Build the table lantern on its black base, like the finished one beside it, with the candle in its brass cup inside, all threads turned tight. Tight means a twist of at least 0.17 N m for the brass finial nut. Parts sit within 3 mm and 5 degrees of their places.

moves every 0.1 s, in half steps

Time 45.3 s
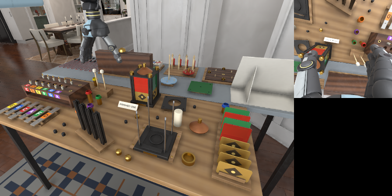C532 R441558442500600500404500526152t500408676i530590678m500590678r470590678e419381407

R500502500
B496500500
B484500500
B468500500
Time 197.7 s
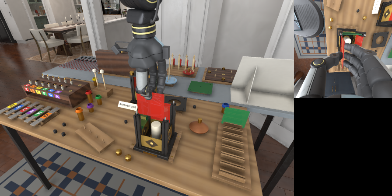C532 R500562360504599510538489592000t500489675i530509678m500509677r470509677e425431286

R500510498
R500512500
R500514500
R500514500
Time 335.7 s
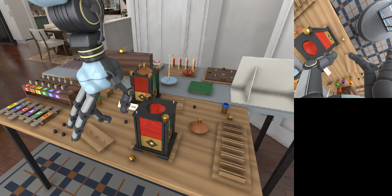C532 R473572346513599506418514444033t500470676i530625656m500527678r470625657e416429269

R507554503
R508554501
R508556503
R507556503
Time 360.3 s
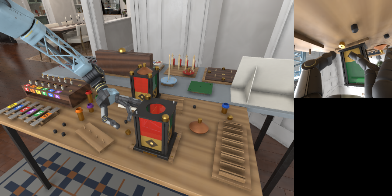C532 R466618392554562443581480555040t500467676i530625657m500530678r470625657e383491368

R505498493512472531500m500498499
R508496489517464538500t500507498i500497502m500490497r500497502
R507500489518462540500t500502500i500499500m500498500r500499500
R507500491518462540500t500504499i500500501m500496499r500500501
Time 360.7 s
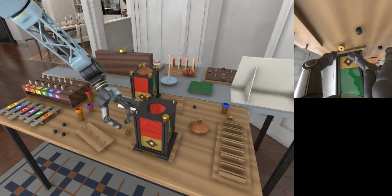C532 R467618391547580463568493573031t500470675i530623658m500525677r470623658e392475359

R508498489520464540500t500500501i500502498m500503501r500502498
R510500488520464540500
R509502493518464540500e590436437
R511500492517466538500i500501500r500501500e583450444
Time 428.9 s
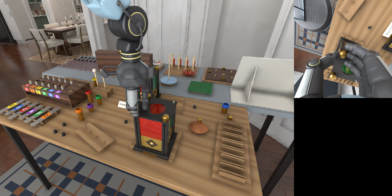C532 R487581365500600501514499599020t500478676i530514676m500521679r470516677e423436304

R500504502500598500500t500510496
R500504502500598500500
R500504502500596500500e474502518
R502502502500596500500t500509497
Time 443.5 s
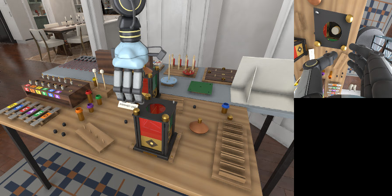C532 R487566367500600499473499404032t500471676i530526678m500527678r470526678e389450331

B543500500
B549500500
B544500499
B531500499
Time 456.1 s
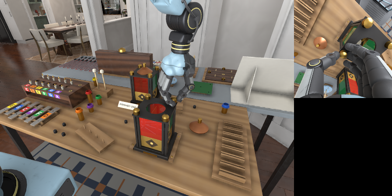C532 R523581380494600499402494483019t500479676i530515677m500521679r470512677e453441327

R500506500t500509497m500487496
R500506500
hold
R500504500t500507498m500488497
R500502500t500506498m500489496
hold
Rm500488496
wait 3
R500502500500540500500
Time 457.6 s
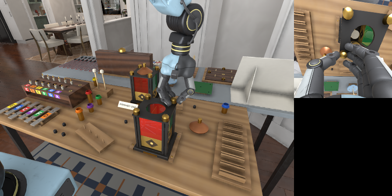C532 R523581379495600502410494542018t500479676i530514677m500521679r470511677e450441328

R498502498498598502500e476498514
R498504498500600502500
R496502499500598500500
R496502501500596500500
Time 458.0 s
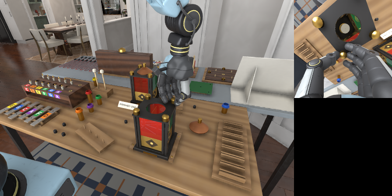C532 R523581379497600505457494590018t500479676i530514677m500521679r470511677e446441331

R496502501500594500500
R490504499500596502500t500510497m500491498e469500521
R484504500498596502500
R480506505499596504500t500503499i500503501m500498499r500505501
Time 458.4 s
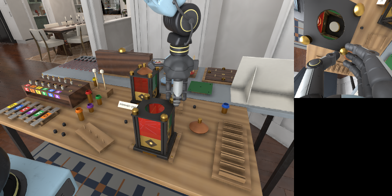C532 R525580378502600506520494598014t500479676i530516678m500517678r470511677e440441335

R477508509501596504500t500503500
R475512512503568504500i500499500
Ri500498500
R482512513
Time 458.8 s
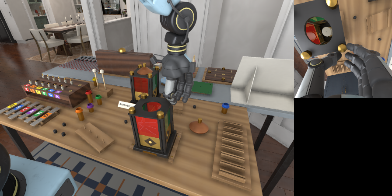C532 R524580378504600504560494579009t500484675i530517678m500516678r470516678e436442338

Rt500498501
Rt500497501
R498502502500500500500i500499499
Rt500496501
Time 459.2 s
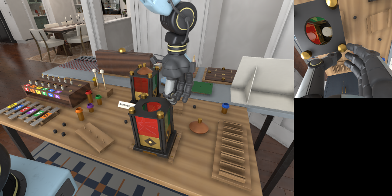C532 R525580378504600503560495580009t500484675i530517678m500516678r470516678e437442338

Rt500496502i500499499
hold
R496502503m500498500
R500504500m500497500
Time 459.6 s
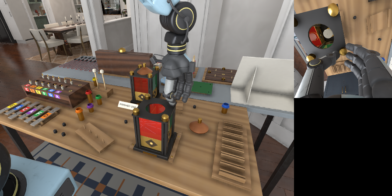C532 R524580378504600504561495579017t500478677i530516678m500519678r470516678e436442338

Rt500502500i500500501m500496500
R500504500500500500500t500503499
Rt500501499i500502500m500497499r500502500
Rt500497499i500505500m500501499r500506501
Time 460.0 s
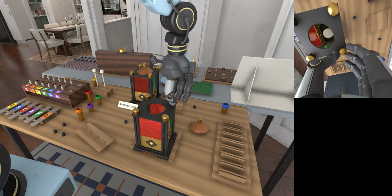C532 R524580378504600504561495579016t500479677i530517678m500519679r470517678e437442338

R498502502t500493499i500508500m500505499r500508501
Rt500492499m500506498r500507500
Rt500496500m500505499
Rt500499500
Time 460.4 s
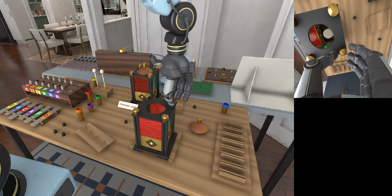C532 R524580378504600504561495579028t500472676i530524678m500524677r470524678e437442338

R500502500m500501501
R493502507499500504500
R488502512495492507500
R492504511495462505500
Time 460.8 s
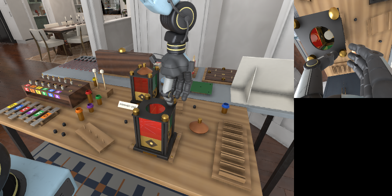C532 R523580379502600503560497580029t500473676i530525678m500525678r470525678e437442339

R497504505498428500500
R500502498500408500500
R500502498500402500500
R500502500500402500500
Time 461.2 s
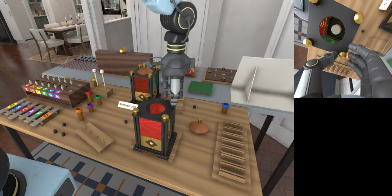C532 R522580380500600501507499600029t500473676i530525678m500525678r470525678e441441335

R502502500502402500500e517494477
R502502500502402500500
R498502502500402500500
R500502500500404498500
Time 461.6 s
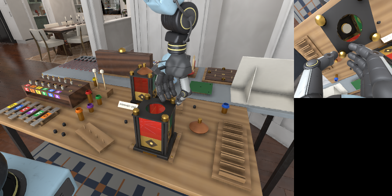C532 R522580380499600501436498577029t500473676i530525678m500525678r470525678e445441331

R500502500500404500500
R500504500500402500500
R500504500500402500500
R500504500502404500500
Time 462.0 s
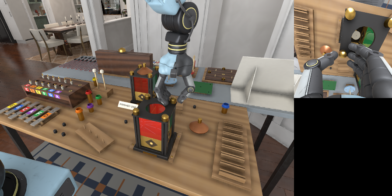C532 R522580380498600500402498520029t500473676i530525678m500525678r470525678e449440327

R500502500502414500500
R500502500500448500500
R500502500500480500500
R498502500
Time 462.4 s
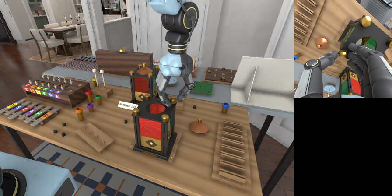C532 R522580380498600500401498488029t500473676i530525678m500525678r470525678e451440325

hold
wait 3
R500502498
hold
hold
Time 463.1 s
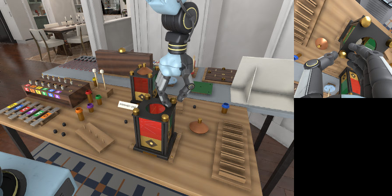C532 R522580380498600500401498489029t500473676i530525678m500525678r470525678e451440325

hold
Rt500503500i500497500m500497500r500498500
Rt500505500i500494500m500495500r500495500
Rt500505500m500495500
Rt500505500i500496500m500495500r500495500
Rt500507498i500497499m500496499r500497499
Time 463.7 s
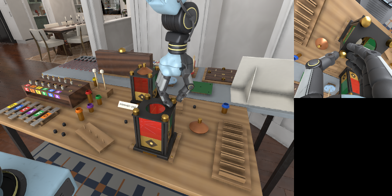C532 R522580380498600500401498489022t500476676i530519678m500522679r470520678e451440325

Rt500517493i500492497m500491496r500493497
R500502500500504500500t500523490i500490496m500487495r500491496
R500502500500516500500t500518492i500493497m500489496r500494498
R498500500500536500500t500517493i500496499m500486496r500496499e485498508
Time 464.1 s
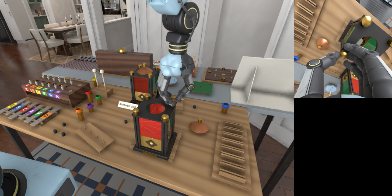C532 R523580380498600501400498493019t500480675i530510675m500523678r470512675e451440325

R496500501500564500500t500514495i500499501m500486496r500499501
R496500501498586500500t500513495i500501501m500487496r500501501
R496500501498598500500t500511496m500489497r500502501
R496500501500602500500t500509497i500503501m500490498r500503501
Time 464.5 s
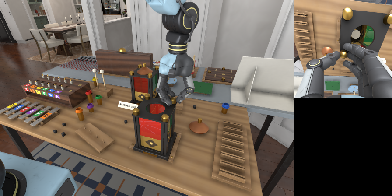C532 R523580379499600501410498543019t500480675i530510676m500523679r470512675e448440328

R496500501500602500500t500507498i500503501m500491498r500503501
R498502502500600502500t500506498i500503501m500492498r500503501
R498502502500600502500t500505498i500503501m500493497r500503501e475504524
R498502502500602500500t500505498
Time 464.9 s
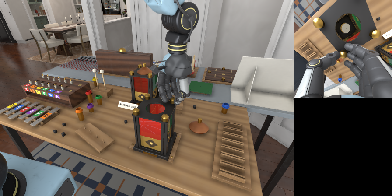C532 R523580379499600502458498591020t500479676i530513677m500522679r470515677e444441332

R498502502500602500500m500492497
R500502502500600500500t500506498
R502502500500600500500t500509497i500499500m500492498r500499500
R500502502500600500500t500510496i500499499m500491497
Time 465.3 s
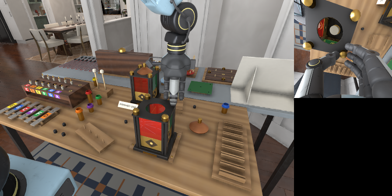C532 R522580379500600502526498597020t500478676i530514677m500522678r470516677e440442336

R502502502500602500500r500499499e472510532
R502502502500600502500t500509497i500499499r500499499
R502502502500600500500t500510497i500499500m500490497
R502502502500602500500t500511496i500498500r500499500
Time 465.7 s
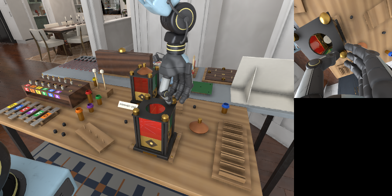C532 R522580379501600501582499558019t500479676i530513676m500521678r470515676e435444343

R502502502500604500500m500489497e468518543
R504504501500606500500i500499500m500490497r500499500
R504502499500606500500t500510497
R504502499500604500500t500509497i500501500m500491497
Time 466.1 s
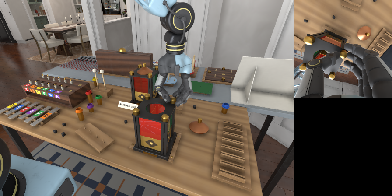C532 R522580380501600501600499499019t500479676i530511676m500521679r470514676e429448351

R504504499498604500500r500501500e465534553
R504504499498604500500t500508497
R504504499500606500500i500501501r500501501
R504502497500606500500e470544557
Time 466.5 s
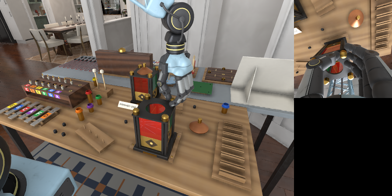C532 R522580380501600499568499427019t500478676i530512676m500521678r470515676e423455362

R504504497500604500500
R504504499498604500500
R504502497500604502500e475552554
R502504498500606502500
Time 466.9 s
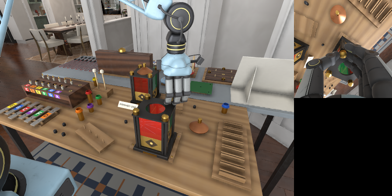C532 R522580380500600499503499400019t500478676i530513677m500521678r470515677e417465373

R502504498498602500500
R502502498498572500500
R502504498498534500500t500508498m500492498
Rt500507498
